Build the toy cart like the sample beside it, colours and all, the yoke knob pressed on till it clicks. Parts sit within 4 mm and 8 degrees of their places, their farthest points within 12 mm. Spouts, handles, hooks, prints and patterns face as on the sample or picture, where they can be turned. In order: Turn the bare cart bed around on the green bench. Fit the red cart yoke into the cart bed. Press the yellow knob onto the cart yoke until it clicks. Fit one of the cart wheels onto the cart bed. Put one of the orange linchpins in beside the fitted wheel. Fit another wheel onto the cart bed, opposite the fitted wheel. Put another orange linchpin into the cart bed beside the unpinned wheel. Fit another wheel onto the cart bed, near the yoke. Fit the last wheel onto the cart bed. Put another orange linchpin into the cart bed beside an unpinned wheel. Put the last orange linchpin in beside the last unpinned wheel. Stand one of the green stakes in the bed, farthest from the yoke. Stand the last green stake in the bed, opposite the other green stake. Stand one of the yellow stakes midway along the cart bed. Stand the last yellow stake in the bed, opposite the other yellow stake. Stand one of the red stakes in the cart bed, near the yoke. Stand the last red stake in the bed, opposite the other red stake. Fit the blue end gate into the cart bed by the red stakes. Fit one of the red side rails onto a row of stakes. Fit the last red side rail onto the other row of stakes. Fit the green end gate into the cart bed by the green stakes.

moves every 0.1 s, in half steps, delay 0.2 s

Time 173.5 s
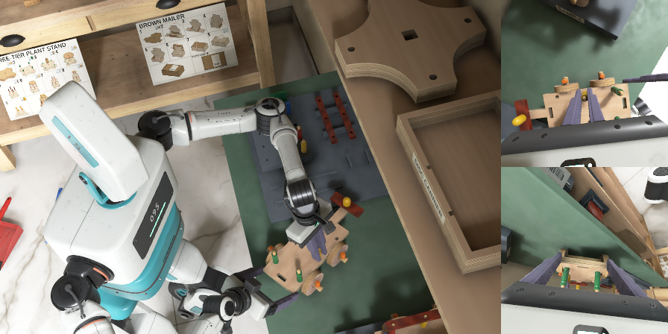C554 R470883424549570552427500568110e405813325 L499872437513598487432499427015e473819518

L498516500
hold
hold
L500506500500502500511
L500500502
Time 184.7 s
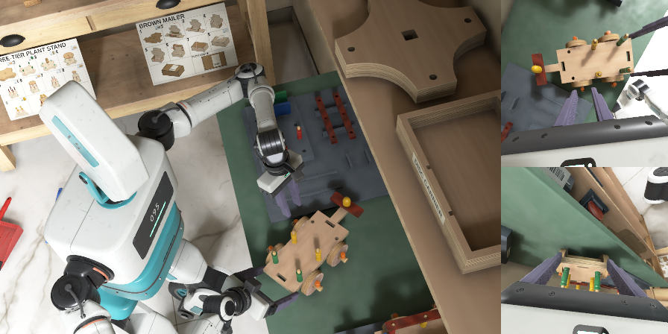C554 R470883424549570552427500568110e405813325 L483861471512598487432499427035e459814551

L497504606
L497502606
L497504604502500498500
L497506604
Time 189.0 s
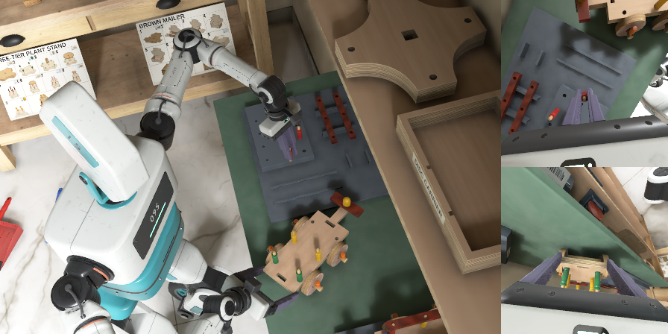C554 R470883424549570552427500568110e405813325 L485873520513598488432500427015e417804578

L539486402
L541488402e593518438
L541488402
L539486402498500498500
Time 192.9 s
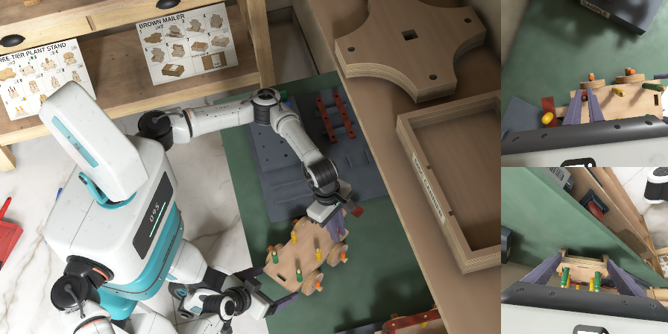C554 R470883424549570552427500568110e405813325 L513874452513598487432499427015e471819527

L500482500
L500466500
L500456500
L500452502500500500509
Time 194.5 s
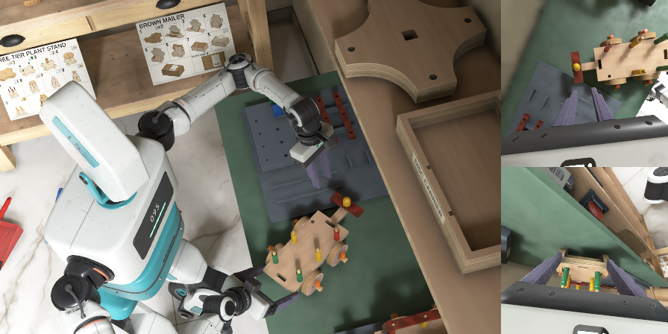C554 R470883424549570552427500568110e405813325 L505860492513598487432499427035e452813559

L479498601
L479498599502500500500
L479502599
L479504599
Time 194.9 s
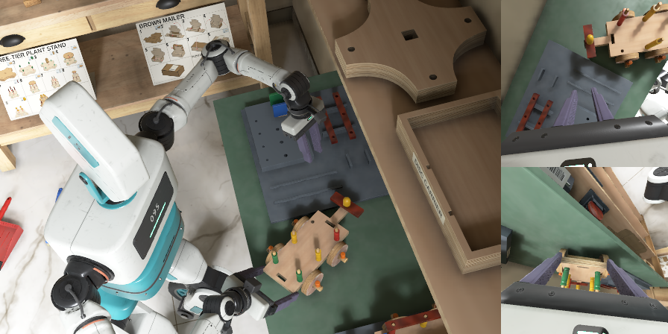C554 R470883424549570552427500568110e405813325 L500859514513598487432499427035e435809571

L479510599
L479520595e443490519
L484532579
L489540556
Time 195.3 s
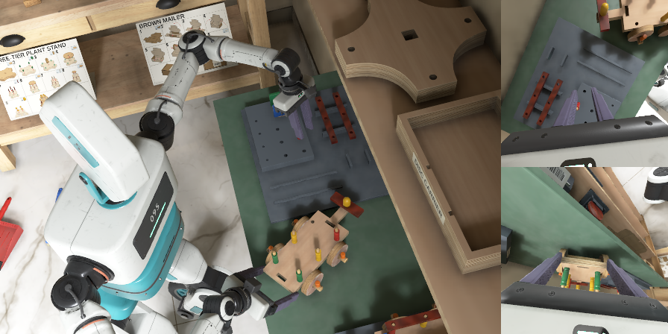C554 R470883424549570552427500568110e405813325 L495860536513598487432500427035e419805578

L493536530
L498526510
L500516500
L500510500
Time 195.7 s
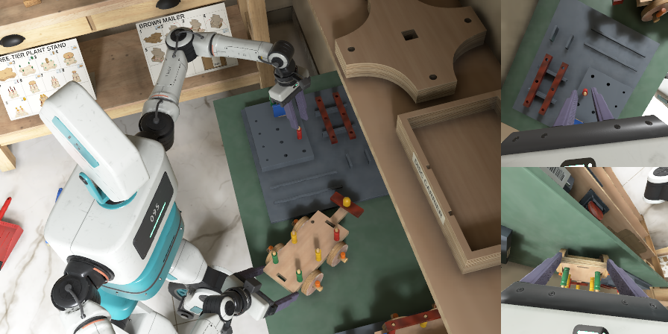C554 R470883424549570552427500568110e405813325 L492868549513598487431500427035e411804580

hold
hold
hold
hold
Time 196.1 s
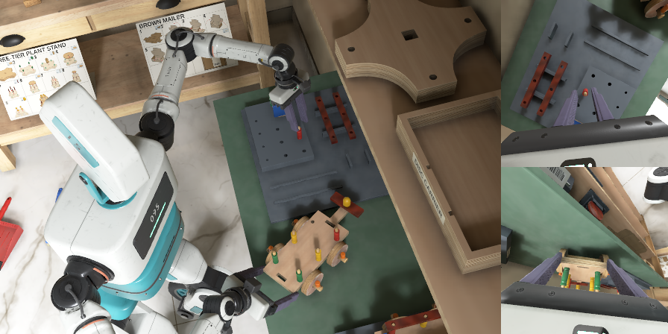C554 R470883424549570552427500568110e405813325 L492871549513598488432500427035e411804580

hold
L500516498502500502500
L500532498
L500544500
L500546500
L500536500
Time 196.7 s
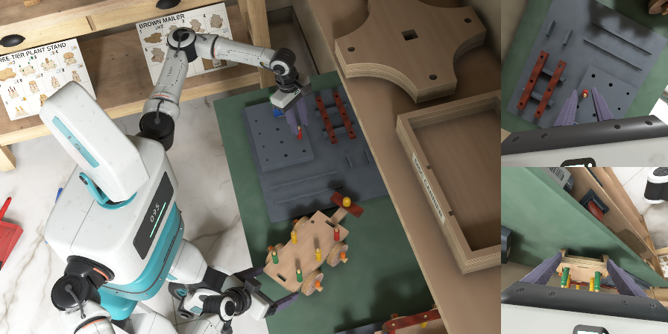C554 R470883424549570552427500568110e405813325 L492875549512599488432500427035e412804579

L500522500
L498510500
hold
hold
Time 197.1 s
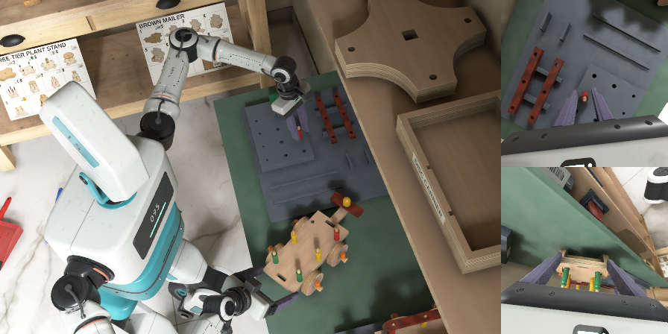C554 R470883424549570552427500568110e405813325 L492882549512599488432500427035e413804579

L500500500500500500472
hold
hold
hold
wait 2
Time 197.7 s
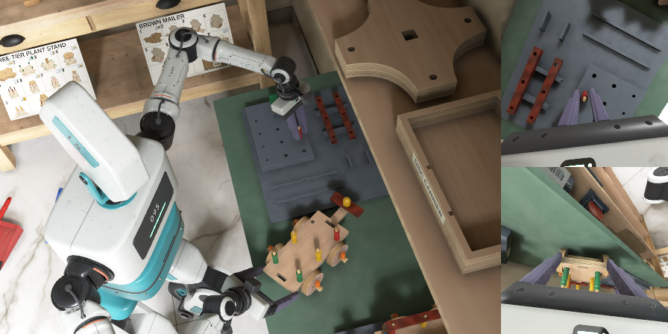C554 R470883424549570552427500568110e405813325 L492882549512599488432500427016e413804579

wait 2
L500484500
L500468498
L500466492
L501472480
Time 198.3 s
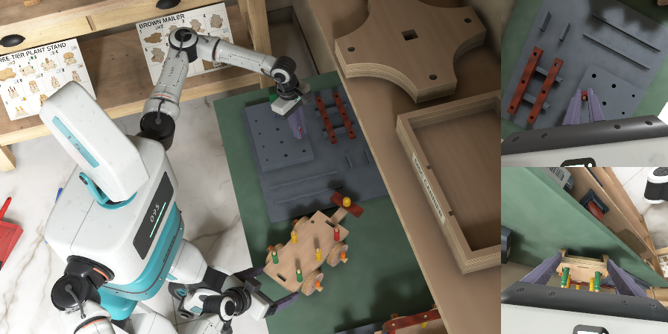C554 R470883424549570552427500568110e405813325 L492881549512599488432500427015e413804579

L504476454
L505480430
L506482414
L505484404
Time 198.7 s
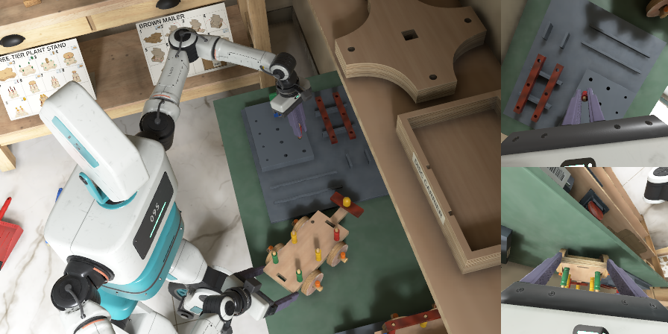C554 R470883424549570552427500568110e405813325 L492874544512599488432500427015e414804579

L505486398
L507488396
L507488398
L505488398
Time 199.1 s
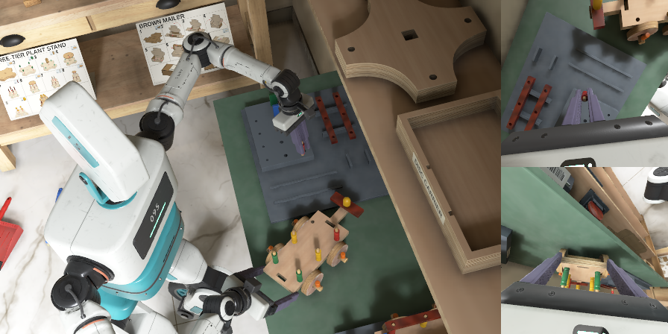C554 R470883424549570552427500568110e405813325 L494871523512599489432500427015e426808576

L505488398498500500500e572510455
L507488398
L507488398
L507490398
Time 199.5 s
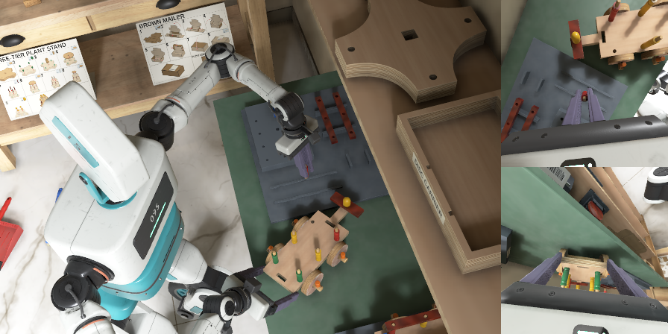C554 R470883424549570552427500568110e405813325 L495868500512599489432500427015e442812567

L505494402
L504498410
L505502432
L502508454
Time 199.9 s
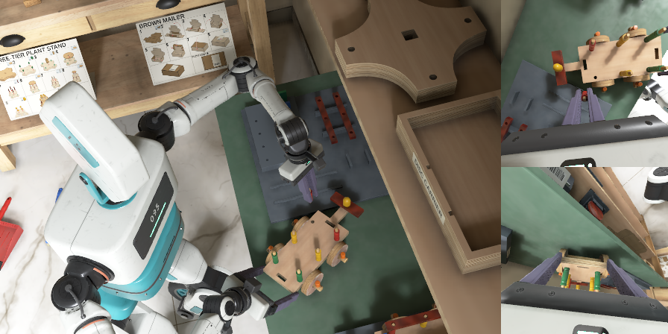C554 R470883424549570552427500568110e405813325 L496866477512599489432500427015e458814552

L501516478
L500518494
L500514500
L500508502
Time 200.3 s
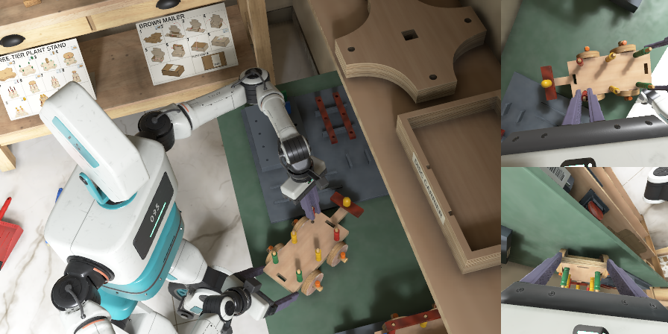C554 R470883424549570552427500568110e405813325 L497868466512599488432500427015e464815544

L500504502
L500502500
hold
hold
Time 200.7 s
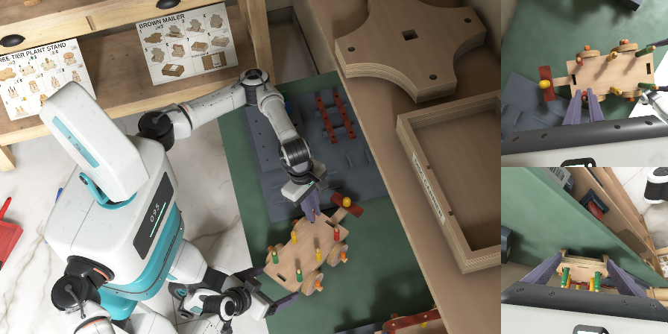C554 R470883424549570552427500568110e405813325 L497870466512599488432499427015e463816544

hold
L500502500500500502500
L498506502
L498510502
L500510500
